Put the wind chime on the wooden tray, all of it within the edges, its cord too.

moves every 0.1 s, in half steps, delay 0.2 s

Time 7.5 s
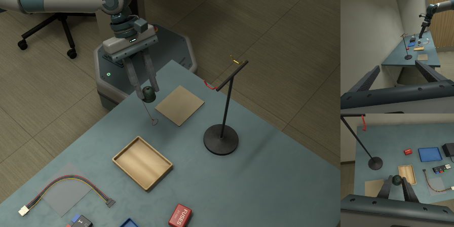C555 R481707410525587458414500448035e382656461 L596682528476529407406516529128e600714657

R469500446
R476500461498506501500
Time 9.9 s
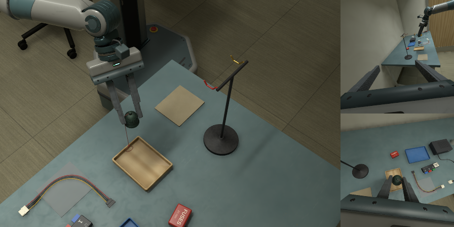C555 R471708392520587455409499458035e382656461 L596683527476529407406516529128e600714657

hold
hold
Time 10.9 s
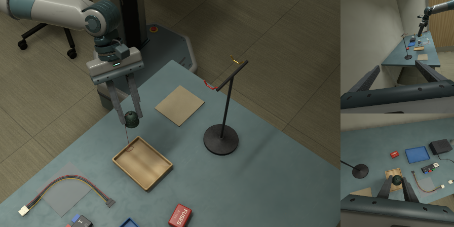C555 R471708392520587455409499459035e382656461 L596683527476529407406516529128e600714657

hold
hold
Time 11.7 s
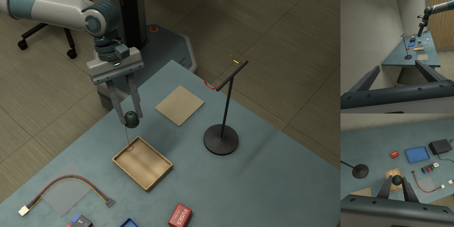C555 R471708392520587455409500459035e382656461 L596683528476529407406516529128e600714657

R515552490500528500500
R514552488498528501500
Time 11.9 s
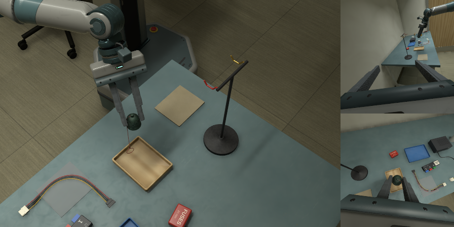C555 R473712392518587454407500464035e384661460 L596682528476529407406516529128e600714657

R510552488498520501500
R507554492498512501500
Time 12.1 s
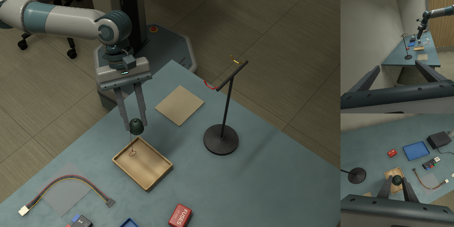C555 R474717391514587453404500472035e388669458 L596683527476529407406516529128e600714657

R502554495
R499556498
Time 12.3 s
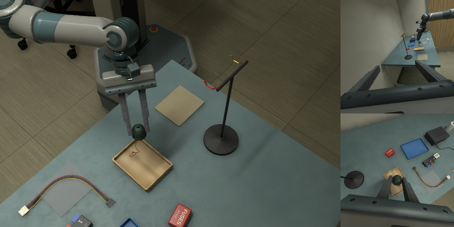C555 R475722390510587452402500479035e392676457 L596683527476529407406516529128e600714657

R499556498
R500556500
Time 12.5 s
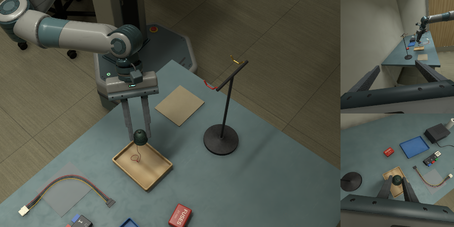C555 R476727389509587452402500481035e393679457 L596683527476529407406516529128e600714657

R502558499
R504556498
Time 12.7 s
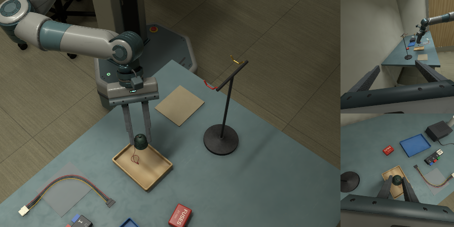C555 R476731389509587451402500482035e392680457 L596682528476529407406516529128e600714657

R506556495
R513550489
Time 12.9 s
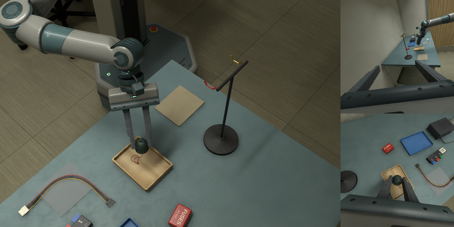C555 R476738388509587451402500482035e393682457 L596683528476529407406516529128e600714657

R519548484
R526544480
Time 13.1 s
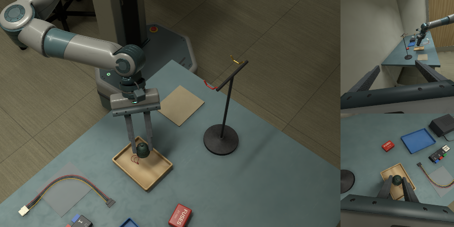C555 R476742388509587452402500481035e394684457 L596683528476529407406516529128e600714657

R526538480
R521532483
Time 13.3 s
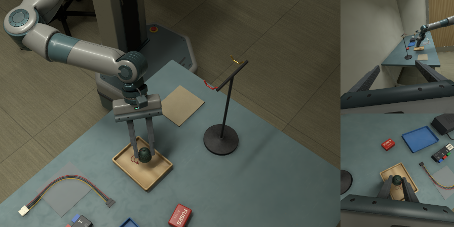C555 R478748386509587452402500482035e396688457 L596683527476529407406516529128e600714657

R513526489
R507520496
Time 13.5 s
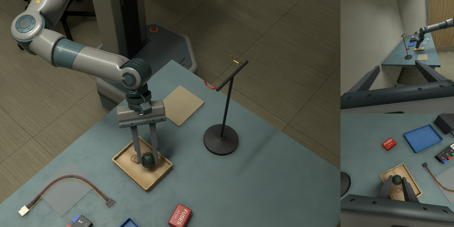C555 R480752384509587452402500482035e399693457 L596683527476529407406516529128e600714657

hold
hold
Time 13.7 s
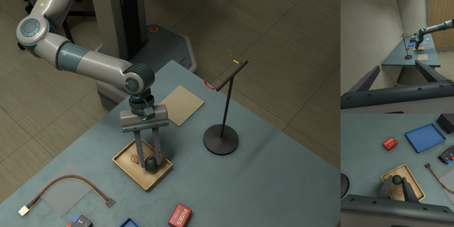C555 R482755383509587452402500481035e401695457 L596683527476529407406516529128e600714657

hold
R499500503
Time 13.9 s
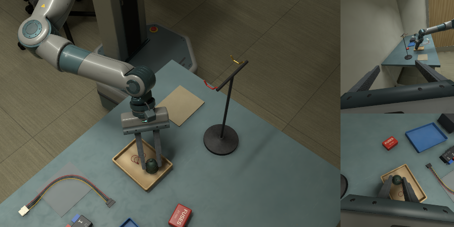C555 R482756382509587451402500482035e402696457 L596682527476529407406516529128e600714657

R499500503502502499518
hold
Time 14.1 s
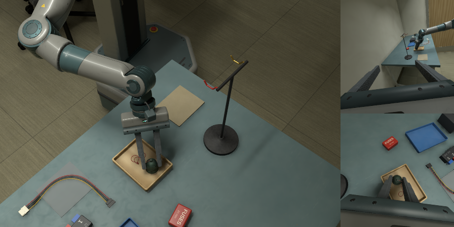C555 R482756382509587451402500481035e402696457 L596682528476529407406516529128e600714657

R499498503500500500500
hold
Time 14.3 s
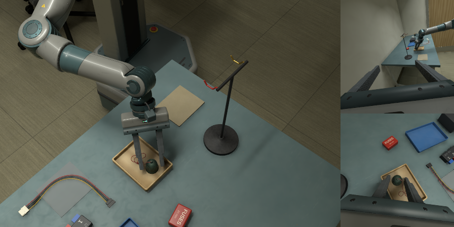C555 R482756383509587452402500482053e402696457 L596683528476529407406516529128e600714657

R499486503
R499470503
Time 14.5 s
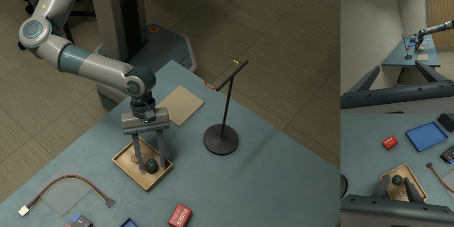C555 R482756383509587452402500482053e402696457 L596683527476529407406516529128e600714657

R498444505500500500504
R496420511
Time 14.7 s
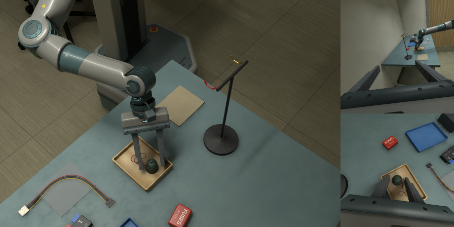C555 R482756383509587452402500482053e402696457 L596683527476529407406516529128e600714657

R496400520497500499512
R494390532495500498500
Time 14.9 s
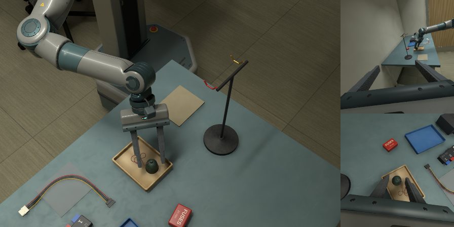C555 R482751383509587452402500482057e402695457 L596683527476529407406516529128e600714657

R493392539495500498512
R490396543495500498500
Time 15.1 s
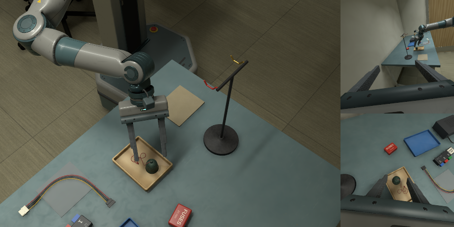C555 R482744384509587451402500482069e400691456 L596683527476529407406516529128e600714657

R493414539496500500504
R494434532496500500500
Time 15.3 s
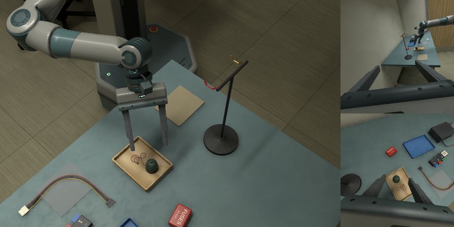C555 R481735387509586449402500482081e398686456 L596683527476529407406516529128e600714657

R496460522
R496478511
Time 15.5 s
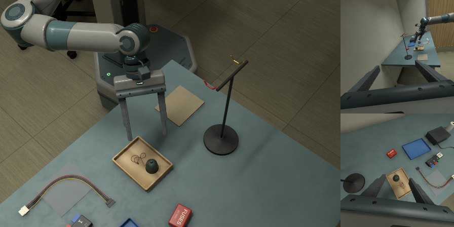C555 R481725391510585447402500482085e395682456 L596682528476529407406516529128e600714657

R498490505
hold
